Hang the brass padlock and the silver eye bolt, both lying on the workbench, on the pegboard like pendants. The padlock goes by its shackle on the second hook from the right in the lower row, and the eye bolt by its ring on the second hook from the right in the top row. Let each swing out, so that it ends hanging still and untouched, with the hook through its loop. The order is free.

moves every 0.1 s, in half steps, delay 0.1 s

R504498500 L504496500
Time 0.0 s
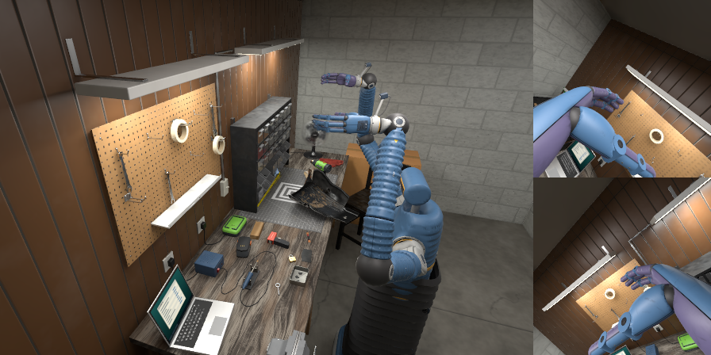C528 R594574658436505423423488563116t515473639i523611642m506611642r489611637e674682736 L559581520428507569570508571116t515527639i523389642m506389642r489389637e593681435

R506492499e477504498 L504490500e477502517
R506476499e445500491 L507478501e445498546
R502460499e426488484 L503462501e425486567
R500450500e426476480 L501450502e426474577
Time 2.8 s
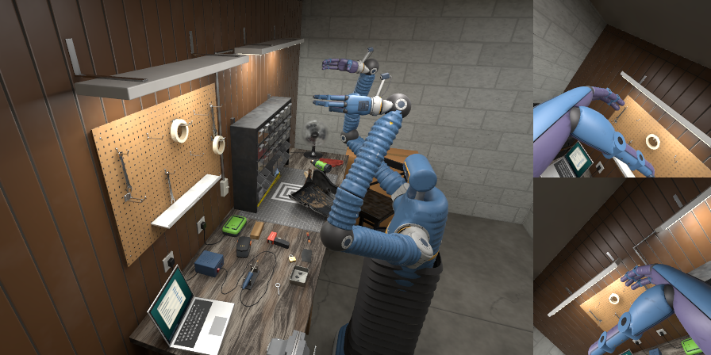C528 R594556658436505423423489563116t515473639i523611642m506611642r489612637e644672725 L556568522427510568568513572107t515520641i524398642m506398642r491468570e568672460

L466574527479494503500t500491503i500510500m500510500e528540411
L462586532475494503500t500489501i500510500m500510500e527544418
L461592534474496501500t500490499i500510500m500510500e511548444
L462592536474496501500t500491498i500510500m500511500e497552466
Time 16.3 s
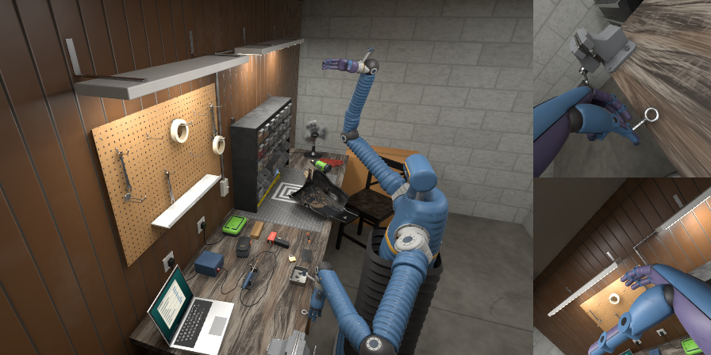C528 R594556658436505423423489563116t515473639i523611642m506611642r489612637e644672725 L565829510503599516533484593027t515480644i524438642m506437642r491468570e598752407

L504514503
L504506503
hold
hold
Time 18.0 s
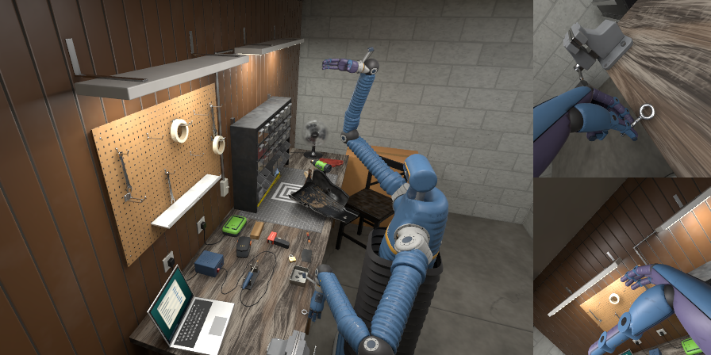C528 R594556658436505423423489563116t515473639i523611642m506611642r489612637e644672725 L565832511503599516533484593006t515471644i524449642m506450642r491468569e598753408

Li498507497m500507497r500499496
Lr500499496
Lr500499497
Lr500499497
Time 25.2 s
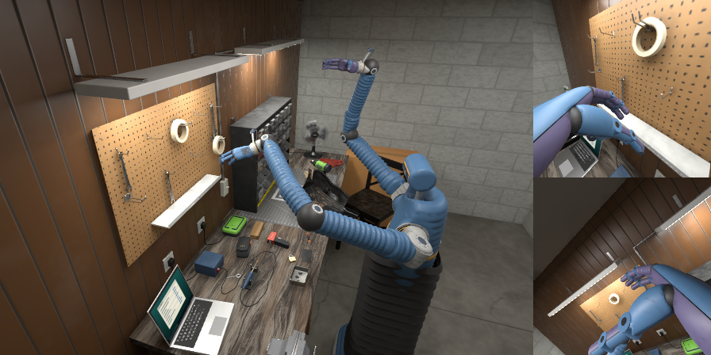C528 R594556659436505423423489563116t515473639i523611642m506611642r489612637e644671725 L456674613437568537565520573057t515495644i524423642m506422642r491469571e550683501

L516602468493490490500e487540477
L515604466495490489500e487544477
L515602466495492489500e487544482
L513602467492490488500e490544483
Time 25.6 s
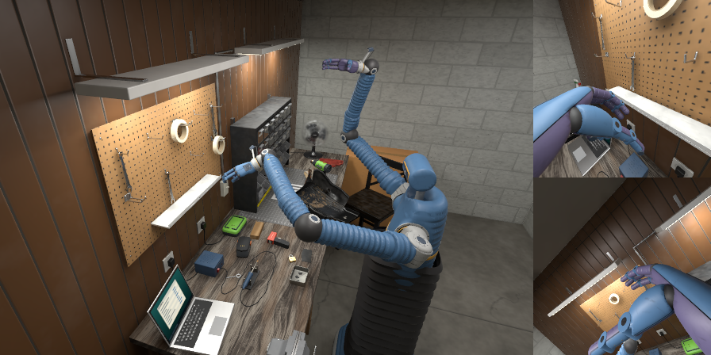C528 R594556659436505423423489563116t515473639i523611642m506611642r489612637e644671725 L459697606440574529561519577057t515495644i524423642m506422642r491469571e548691495

L513602467492490488500e489544487
L514600469495490489500e489544487
L515602466495490489500e489546487
L513602467493492490500e490546489
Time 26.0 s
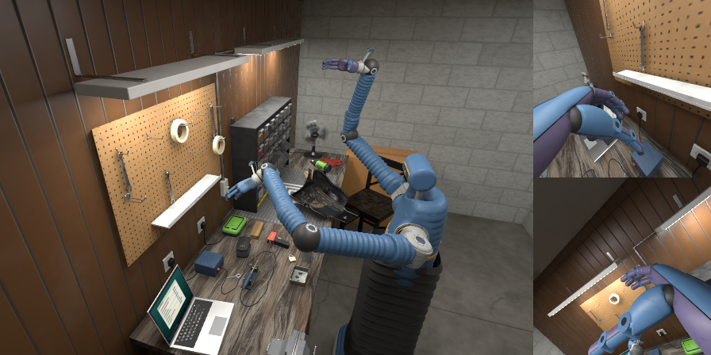C528 R594556659436505423423489563116t515473639i523611642m506611642r489612637e644671725 L461719599444580522556518581057t515495644i524423642m506422642r491469571e546700491

L514604469493492490500e491546491
L513602467495490489500e492544493
L512602465494490487500e493544495
L510602466494492487500e493546495
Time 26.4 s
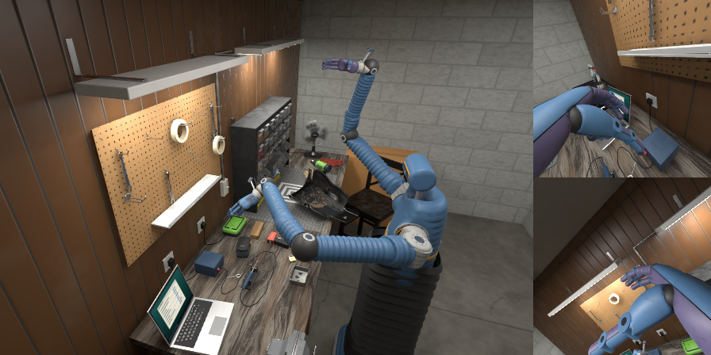C528 R594556658436505423423489563116t515473639i523611642m506611642r489612637e644671725 L464742592448584515552518583057t515495644i524423642m506422642r491469571e545709488

L508602465493492490500e494546496
L505600464493492490500e495550494
L504602463493492490500e496548495
L503600461492492488500e496544497
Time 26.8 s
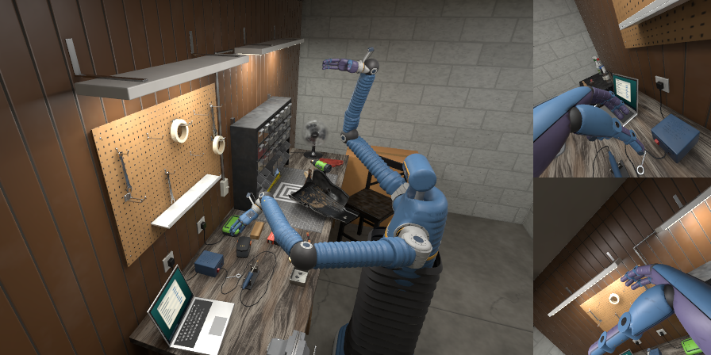C528 R594556658436505423423489563116t515473639i523611642m506611642r489612637e644671725 L466765585455589508549518585057t515495644i524423642m506422642r491469571e544718485

L501600460494494487500e496548497
L499600461494494487500e498548496
Re497506504 L498600459493494490500e497548499
L498602459493494490500e497552504
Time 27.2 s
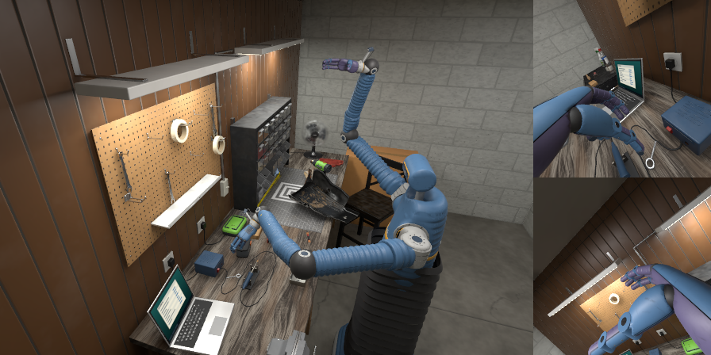C528 R594556658436505423423489563116t515473639i523611642m506611642r489612637e645672725 L466787576462593501546518587057t515495644i524423642m506422642r491469571e544728483

L497592461492494488500e498544505
L496598469491496486500e497546517
L491592480490498483500e496546529
L487570495491498482500e491530546
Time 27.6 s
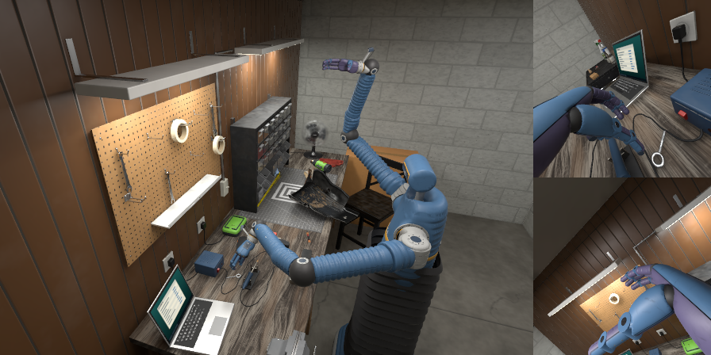C528 R594556658436505423423489563116t515473639i523611642m506611642r489612637e645671725 L465809569472596494545519587057t515495644i524423642m506422642r491469571e544736485

R504502500 L490570503490500483500
L490550503491500486500
L493526503495500489500
L497512499
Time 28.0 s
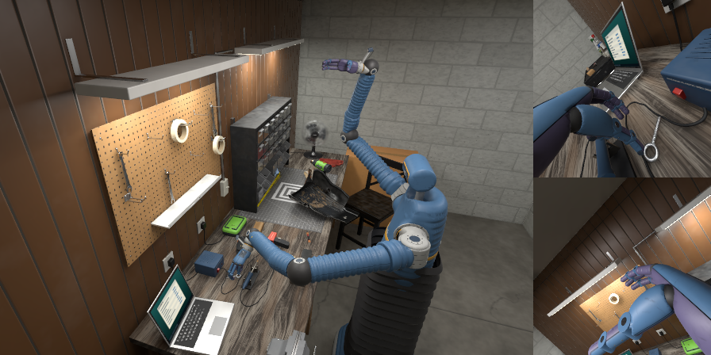C528 R594556659436505423423489563116t515473639i523611642m506611642r489612637e645671725 L463822569483598488547519586057t515495644i524423642m506422642r491469571e542742493

L502504499
hold
hold
hold
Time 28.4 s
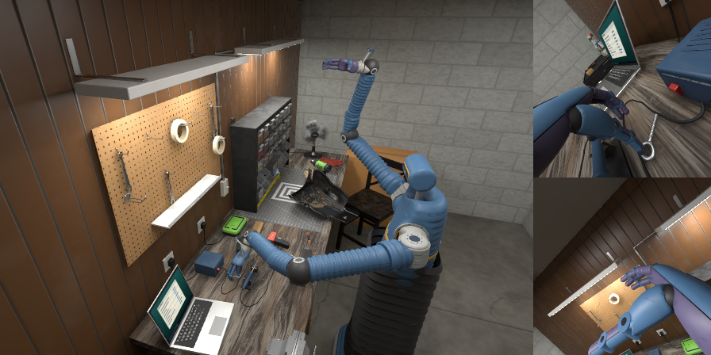C528 R594556658436505423423489563116t515473639i523611642m506611642r489612637e645671725 L463824569485598487547519586057t515495644i524423642m506422642r491469571e542742493

hold
hold
L501496497
hold
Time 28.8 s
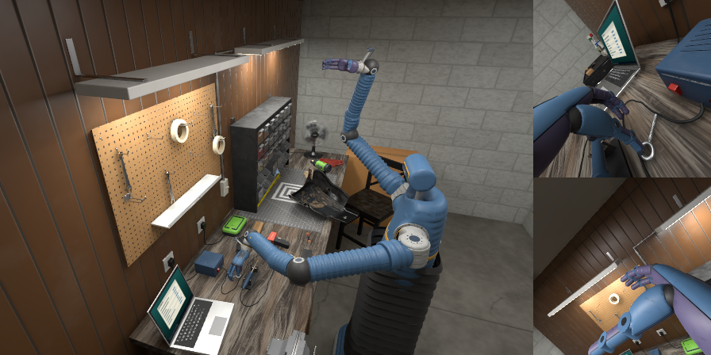C528 R594556658436505423423489563116t515473639i523611642m506611642r489612637e645671725 L463824569485598487547519586057t515495644i524423642m506422642r491469571e542742493

hold
L501496497
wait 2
L502502499
L500510500
L500514500497500499500
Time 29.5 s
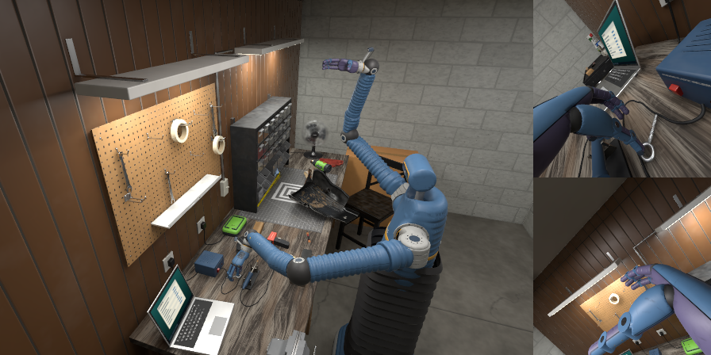C528 R594556658436505423423489563116t515473639i523611642m506611642r489612637e645671725 L462825569485598487547519586057t515495644i524423642m506422642r491469571e542743493

L500514500
L502514499500500500500
L501510497
L502506499
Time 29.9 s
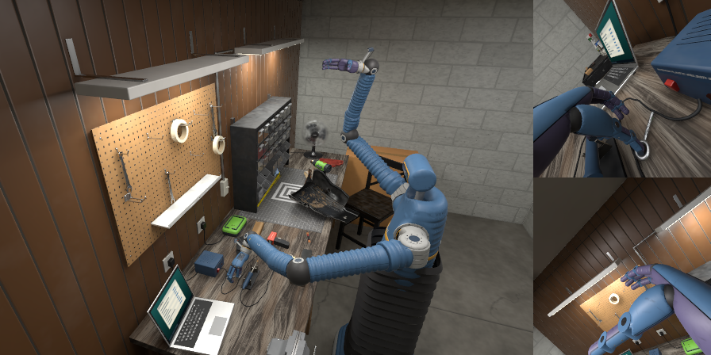C528 R594556659436505423423489563116t515473639i523611642m506611642r489612637e645671725 L462828569485598486547519586057t515495644i524423642m506422642r491469571e542745495

L504502503
L503500512e499500521
L506498522501500502500t500501499
L508498536t500502499
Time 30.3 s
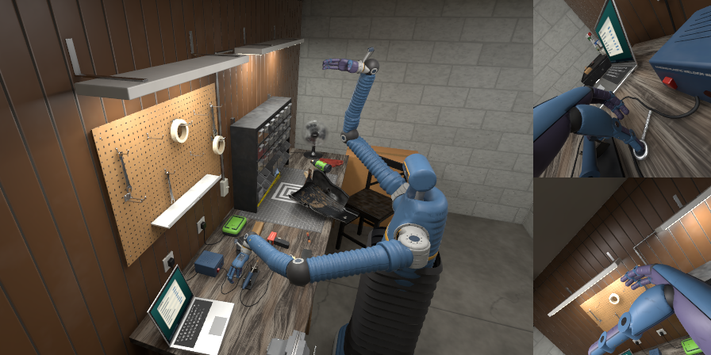C528 R594556658436505423423489563116t515473639i523611642m506611642r489612637e645671725 L462829570485598487547519586056t515494644i524423642m506422642r491469571e542745497

L513500547502500504500
L516496552
L519496553502500504500t500503499e497506546
L520498550503500505500e497508546
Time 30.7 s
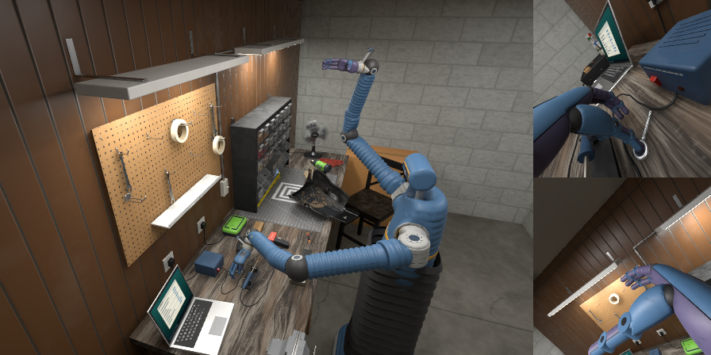C528 R594556659436505423423489563116t515473639i523611642m506611642r489612637e645671725 L465829581483598488547519586056t515494644i524423642m506422642r491469571e541746504

L522498547503500505500e499510540
L524496546503498505500e500508538
L527498543503498505500t500503499e500510538
L529498542503496505500t500503499e502516537
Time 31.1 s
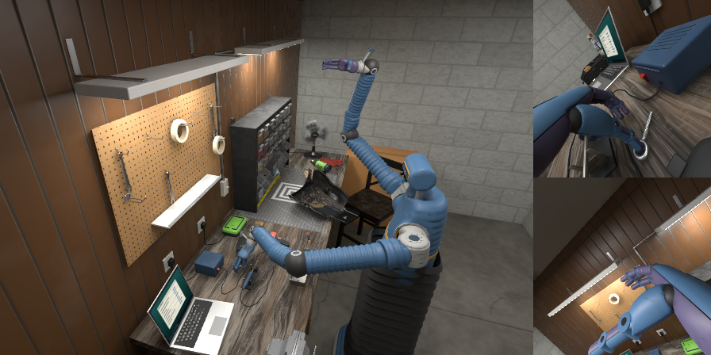C528 R594556659436505423423489563116t515473639i523611642m506611642r489612637e645672725 L469829591479597489545519587056t515494644i524423642m506422642r491469571e541747511

R502494495 L529496537502496504500t499504499e502512537
L530500535502496504500t499504499e502510532
L529498533504494503500e501512535
L529498533501494502500
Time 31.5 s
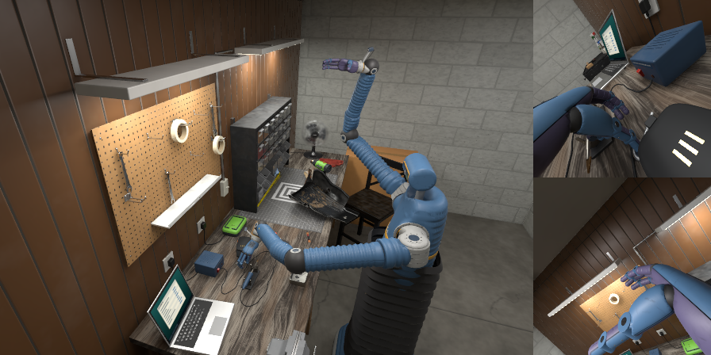C528 R594556659436505423423489563116t515473639i523611642m506611642r489612637e645672725 L475829600476597490542519589058t515495643i524423642m506422642r491469571e541749517

L530496535500496500500
L530496535500496500500
L528496535500496500500
L530498539t500502499e505508544
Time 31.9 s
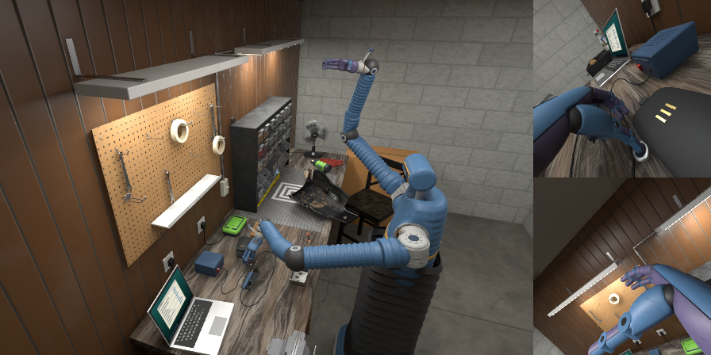C528 R594556659436505423423489563116t515473639i523611642m506611642r489612637e645671725 L480829608476597489539519590058t515496643i524423642m506422642r491469571e542751523

L532498540500498500500t500502499e505506544
L536496543500500500500t500502499e506506541
L539498544500504500500e506508541
L544496546500512500500
